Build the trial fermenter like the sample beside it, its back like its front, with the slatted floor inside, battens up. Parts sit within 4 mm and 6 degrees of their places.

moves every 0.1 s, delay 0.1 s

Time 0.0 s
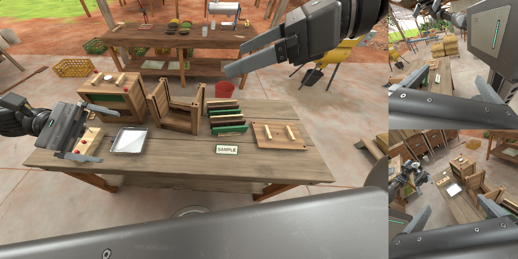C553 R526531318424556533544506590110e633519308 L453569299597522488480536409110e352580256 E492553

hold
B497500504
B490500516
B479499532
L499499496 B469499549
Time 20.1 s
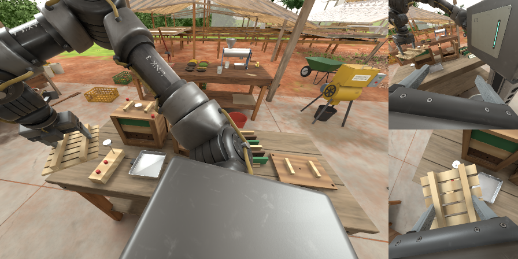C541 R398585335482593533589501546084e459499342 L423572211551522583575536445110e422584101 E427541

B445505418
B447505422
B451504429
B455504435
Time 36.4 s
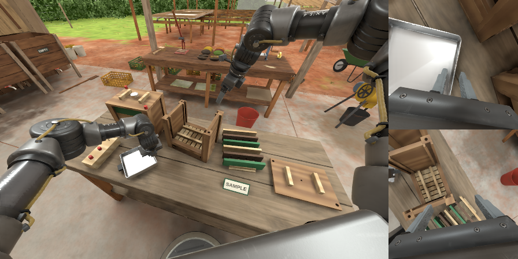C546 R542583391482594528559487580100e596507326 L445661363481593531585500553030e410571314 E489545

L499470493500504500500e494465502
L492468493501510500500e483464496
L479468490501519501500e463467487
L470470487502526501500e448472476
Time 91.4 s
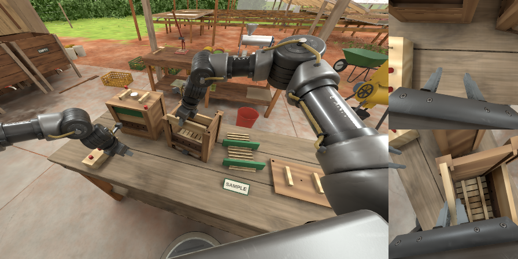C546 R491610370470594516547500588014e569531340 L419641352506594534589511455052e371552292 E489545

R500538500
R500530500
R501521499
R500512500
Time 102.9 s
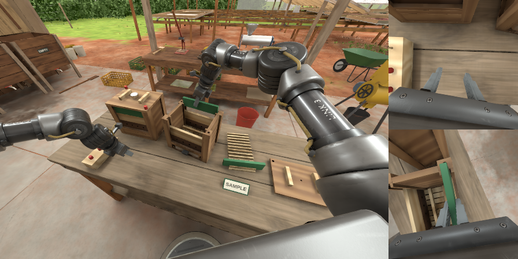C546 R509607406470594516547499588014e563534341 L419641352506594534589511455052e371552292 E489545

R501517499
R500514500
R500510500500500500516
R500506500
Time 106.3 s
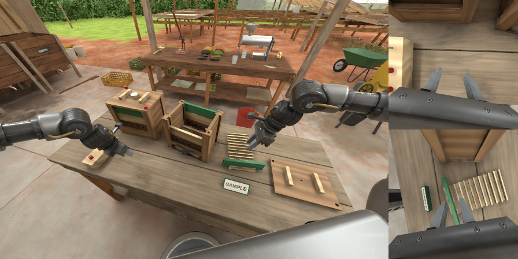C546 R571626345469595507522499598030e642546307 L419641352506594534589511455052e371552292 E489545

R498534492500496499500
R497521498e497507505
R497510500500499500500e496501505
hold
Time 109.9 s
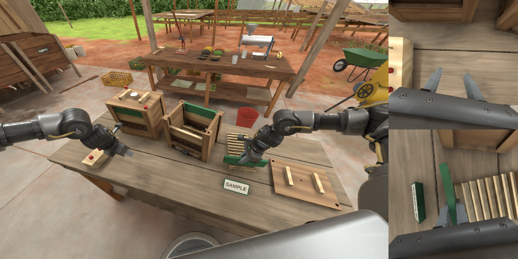C546 R565648342470595505514499599014e637556313 L419641352506594534589511455052e371552292 E489545

R498443500499502499500
R496441502499503499500
R494443502499504499500
R491442504500504499500
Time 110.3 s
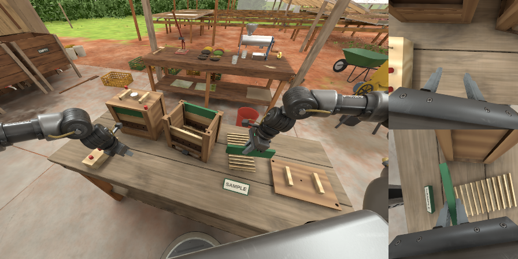C546 R565626342471595506518499598014e638544312 L419641352506594534589511455052e371552292 E489545

R486444505500505499500e487466504
R480445507499505499500
R473451509499505498500
R466456512499505498500
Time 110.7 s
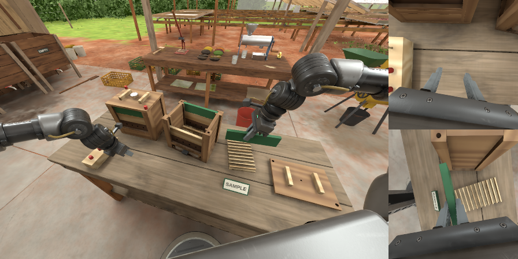C546 R560603344473596508524499597014e633531313 L419641352506594534589511455052e371552292 E489545

R459464515499506499500e459462517
R453471518500506499500e453463517
R450480519500506499500e448471519
R447487519500506499500
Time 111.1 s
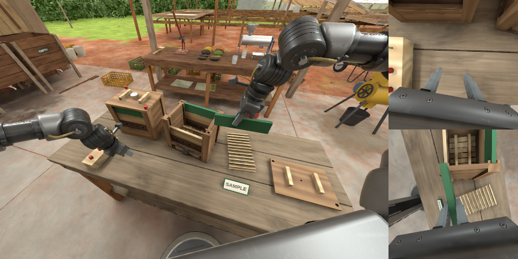C546 R544588350475597509532500595014e618517320 L419641352506594534589511455052e371552292 E489545

R447493519500506499500
R447497519500506499500
R447501520500505499500
R446504520500505499500
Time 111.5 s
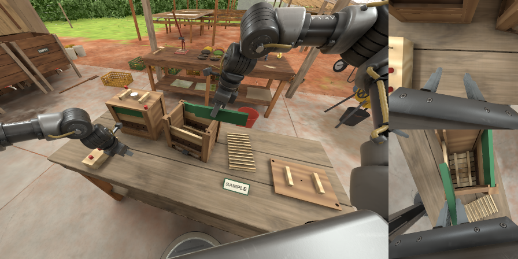C546 R523584358478597510540500592014e596511328 L419641352506594534589511455052e372552292 E489545

R446508519500504499500
R447511519500504500500
R455517517500503500500
R463522514500503500500
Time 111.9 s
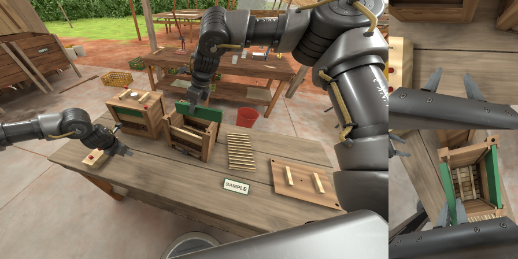C546 R502587366480597510545500589014e572513334 L419641352506594534589511455052e372552292 E489545

R477521509
R490517504
R499509501
hold
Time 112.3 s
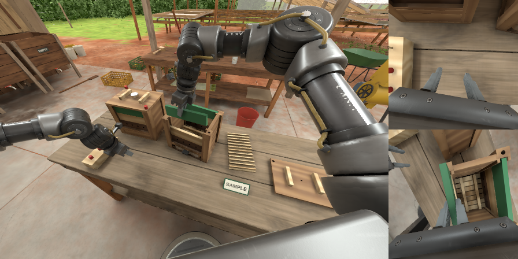C546 R491595370481598510547500588014e560518336 L419641352506594534589511455052e372552292 E489545

hold
hold
hold
R500504500
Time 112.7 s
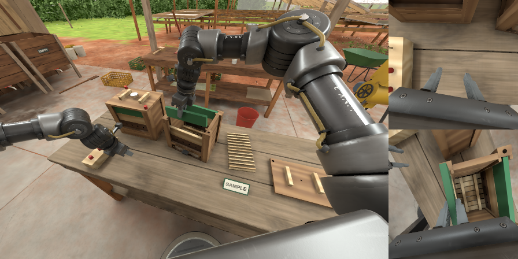C546 R491596370480597511547500588014e560519336 L419641352506594534589511455052e371552292 E489545

R500508499
R500511499
R500510500
R499509501
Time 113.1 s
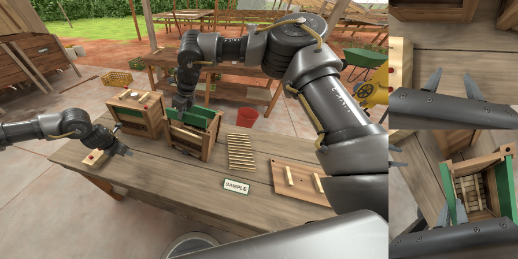C546 R491599370480597511547500588014e560521337 L419641352506594534589511455052e371552292 E489545

R498508501501500500500
R498507500502500502500
R500507499502500503500
R501508500502500504500
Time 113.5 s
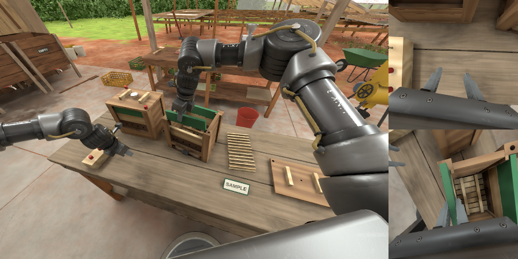C546 R490602371480597512547499588014e560523338 L419641352506594534589511455052e372552292 E489545

R501511500502500504500e512506503
R501515500501500504500
R501518499501500503500
R501519499
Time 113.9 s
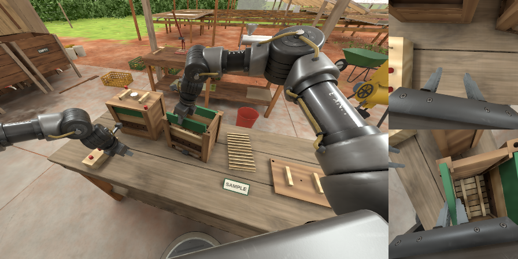C546 R490607370474596514547499588014e564526339 L419641352506594534589511455052e371552292 E489545

R501517500
R500513500
R500510500500500500516
R500505499
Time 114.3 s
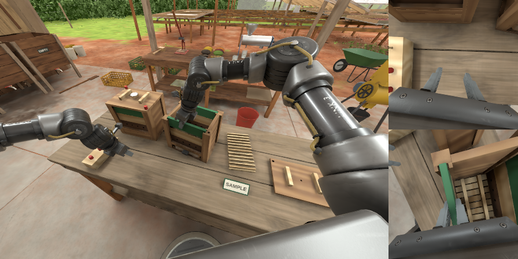C546 R491614370473595515547500588014e565531340 L419641352506594534589511455052e372552292 E489545

hold
hold
R501500500
hold
hold
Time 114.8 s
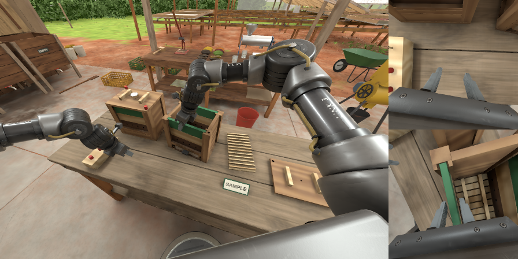C546 R491615370473595515547500588030e565532341 L419641352506594534589511455052e372552292 E489545

hold
R500494500 L496498498
R500487500 L489496496
R499474500 L477495492500498501500
R501465499 L466496488500495501500
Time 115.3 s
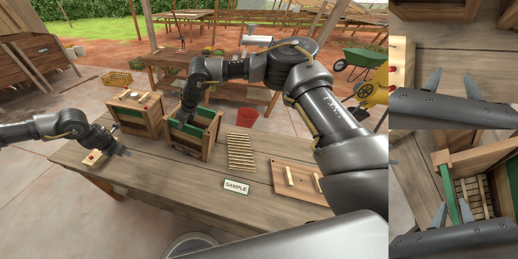C546 R491612370473595515547500588030e565531340 L416640351506594534589511455052e370551291 E489545

R507461497 L456499485500491502500
R517464494501501499500 L450500484500489502500
R532474491502502499500 L453501485500492501500
R545484489503503499500 L459502487500496501500
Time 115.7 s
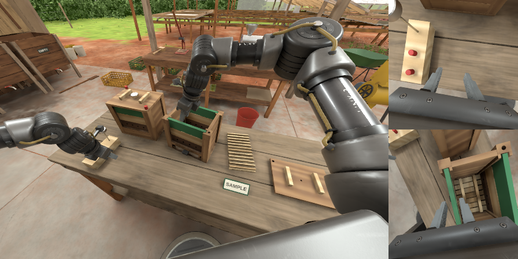C546 R495598369474595516548498588030e569522338 L398640346499594534593513466052e363551281 E489545

R553493487503504499500e548490490 L472502490
R554497486503504498500 L483501494
R554502486503505498500 L492500497
R553504487503505498500 L497500499
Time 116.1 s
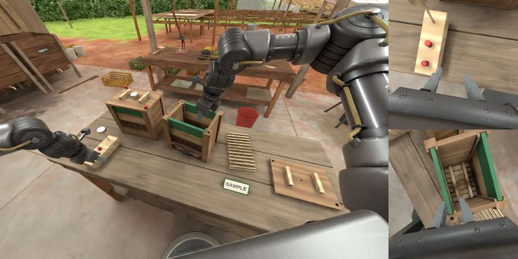C546 R515594363477595522552493585030e587517334 L387640342498594534594514468052e356552272 E489545

R554508489503504498500
R553510490503504498500
R549512491502503498500
R542512493502502499500e534509485
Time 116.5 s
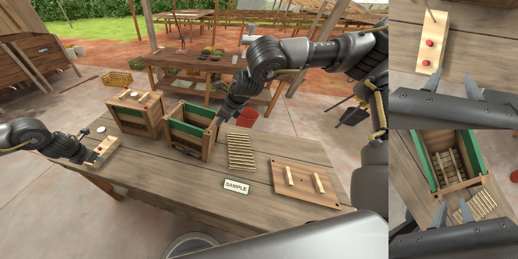C546 R537598359480594528557488581030e606519328 L387641342498594534594514468052e356552271 E489545

R530509495501501499500
R518505496
R508501498
hold
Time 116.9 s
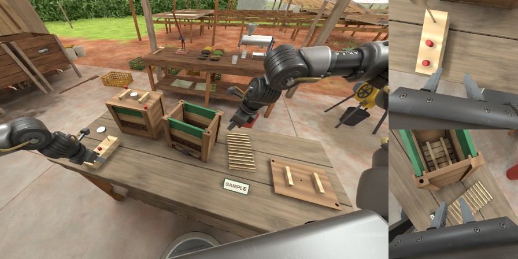C546 R548601357481594529558487580030e617523323 L387641342498594534594514468052e356552272 E489545

R500500500
hold
hold
B500500495
B500500482
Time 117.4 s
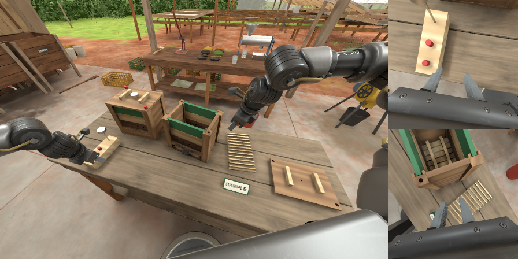C546 R548601356482594529558487580030e618523322 L387641342498594534594514468052e356552272 E489545

R501500500 B500500463
L502499501 B500500446
R504500500 L503499502 B500500437
L503499501 B500500435
